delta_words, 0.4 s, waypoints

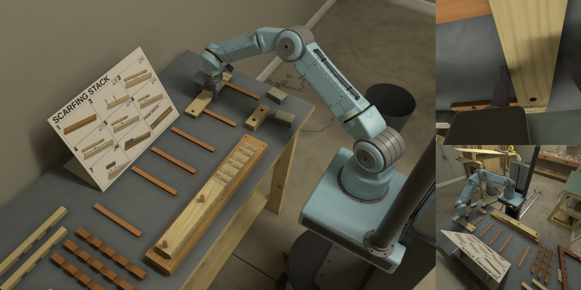R -15 1141 1192, 0 100 0, -87 0 50, 67. Base. Camera 1167, 0 77 64, 100 0 0

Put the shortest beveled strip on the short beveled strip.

R right 0 tipaway 0 close 28
